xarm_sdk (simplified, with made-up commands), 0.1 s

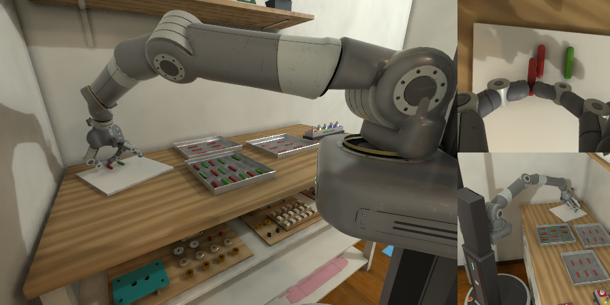R 908 -71 44, 37 -19 -91, -26 -96 9, 4, tips 0 -18 158, 30 116 164, 0 9 161, -30 117 163. Base. Camera 177 454 332, 37 -87 -32, -92 -38 -3
arm.set_servo_cartesian([908.0, -70.9, 44.0, 174.0, -24.2, -12.5])
arm.set_gripper_position(22)
arm.move_thumb(0.0, -18.0, 157.7)
arm.move_index(30.3, 116.4, 163.7)
arm.move_middle(0.0, 9.2, 160.5)
arm.move_ring(-30.3, 117.0, 163.2)
base.move(0.0, 0.0, 0.0)

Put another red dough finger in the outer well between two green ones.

arm.set_servo_cartesian([864.2, -97.4, 52.8, 173.6, -23.1, -14.9])
arm.set_gripper_position(3)
arm.move_thumb(0.0, -16.3, 157.0)
arm.move_index(30.3, 114.7, 164.7)
arm.move_middle(0.0, 6.6, 159.3)
arm.move_ring(-30.3, 115.1, 164.7)
